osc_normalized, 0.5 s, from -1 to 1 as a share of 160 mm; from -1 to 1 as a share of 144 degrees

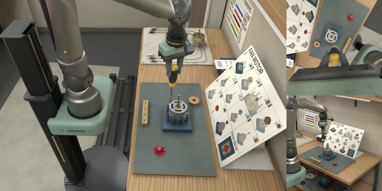R 412 -24 257, 0 -1 -100, -89 -46 0, 31. Base. Camera 342 -717 802, -5 72 -69, 100 5 -2

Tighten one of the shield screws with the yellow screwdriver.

[-0.020, 0.004, -0.001, -0.002, 0.001, -0.418, 0.61, 0.000, 0.000, 0.000]
